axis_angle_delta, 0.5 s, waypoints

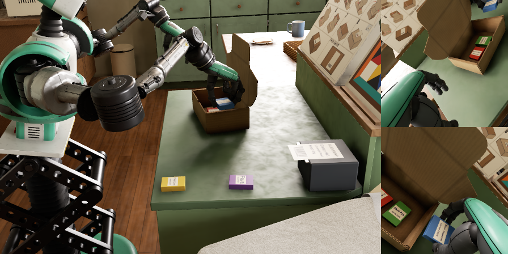R 550 -127 113, 0 0 -100, 98 18 0, 40, tips 15 18 124, 24 73 125, 7 73 125, -10 42 56, -22 41 51. L 454 247 147, 0 0 -100, -90 44 0, 57, tips 15 -11 125, 24 -83 126, 6 -83 125, -10 -40 66, -21 -39 60. Base. Camera 336 -1266 567, 9 90 -42, 99 -12 -5

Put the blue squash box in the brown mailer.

right position: 0.2 10.0 -3.0; rotation: 0.01 -0.01 -1.00 1.3; gripper: 2.5; thumb: 0.1 1.4 -0.3; index: 0.0 -0.7 -0.1; middle: 0.0 -0.7 -0.2; ring: 0.0 -0.1 0.1; little: 0.1 -0.2 0.1
left position: 0.0 0.1 -0.1; rotation: -0.36 -0.18 -0.92 0.9; thumb: 0.0 0.0 0.0; index: 0.1 -0.1 0.0; middle: 0.0 0.1 0.0; ring: -0.1 0.0 0.0; little: 0.0 0.0 -0.1
base: 0.0 0.0 -0.1
